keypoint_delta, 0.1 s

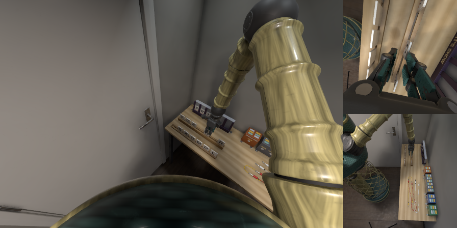R 280 787 542, 0 100 1, 68 0 73, 24. Base. Head 2 48. Camera 1691, 0 74 67, 100 0 0

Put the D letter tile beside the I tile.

R489511454501500498501501498 B500500500
